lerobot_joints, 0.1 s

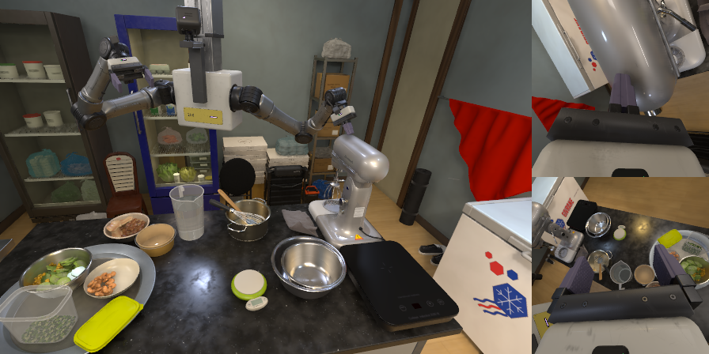R joints 77 25 -35 117 -104 87 28, 480 -39 1439, 43 73 -53, 82 -56 -10, 94. L joints -45 38 98 122 -121 102 -61, 85 711 1238, 37 49 -79, -27 -76 -60, 0. Torso joints 475. Base. Camera 1267 606 1569, -87 -20 -45, -24 97 4
{"right_j1.pos": 77.0, "right_j2.pos": 24.5, "right_j3.pos": -35.0, "right_j4.pos": 117.1, "right_j5.pos": -104.2, "right_j6.pos": 86.7, "right_j7.pos": 28.0, "right_grip.pos": 100, "left_j1.pos": -44.6, "left_j2.pos": 37.7, "left_j3.pos": 97.7, "left_j4.pos": 122.4, "left_j5.pos": -121.3, "left_j6.pos": 102.2, "left_j7.pos": -60.5, "left_grip.pos": 0, "t1.pos": 474.8, "forward.pos": 0.0, "left.pos": 0.0, "turn_left.pos": 0.0}

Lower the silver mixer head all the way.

{"right_j1.pos": 77.1, "right_j2.pos": 24.5, "right_j3.pos": -34.9, "right_j4.pos": 117.1, "right_j5.pos": -104.1, "right_j6.pos": 86.8, "right_j7.pos": 28.0, "right_grip.pos": 100, "left_j1.pos": -44.9, "left_j2.pos": 39.3, "left_j3.pos": 101.0, "left_j4.pos": 123.1, "left_j5.pos": -120.0, "left_j6.pos": 103.4, "left_j7.pos": -59.9, "left_grip.pos": 43, "t1.pos": 474.9, "forward.pos": 0.0, "left.pos": 0.0, "turn_left.pos": 0.0}
